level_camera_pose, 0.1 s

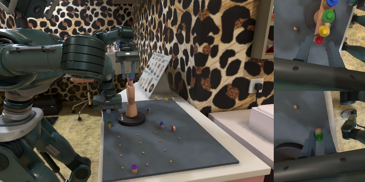R -125 343 680, -1 100 0, -99 -1 -15, 17. L -45 180 845, 4 97 -26, -99 0 -17, 35. Base. Camera 386, -1 29 96, 100 3 0
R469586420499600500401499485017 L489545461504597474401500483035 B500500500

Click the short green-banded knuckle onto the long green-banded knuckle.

R471574423499600500401499485001 L490538462505597475402500481035
